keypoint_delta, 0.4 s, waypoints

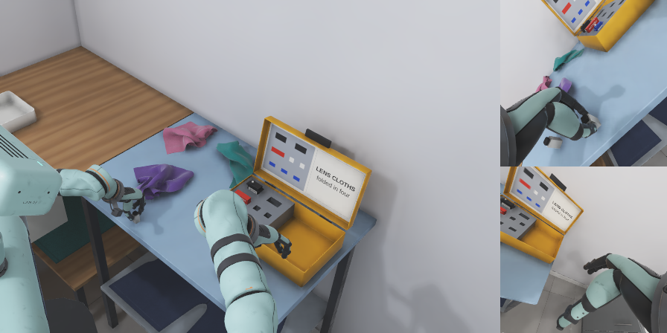R 67 827 676, 0 100 0, 90 0 44, 81, tips 13 -10 103, 18 89 104, 3 90 105. L -263 1081 1027, 0 100 0, -65 0 -76, 6, tips 13 -26 105, 13 -53 105, 5 -36 63. Base. Camera 1910, 4 65 76, 100 -6 0

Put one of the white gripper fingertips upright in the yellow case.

R500500500500500500500500500 L500500500504500505496500495t501488496i502512497m500500496
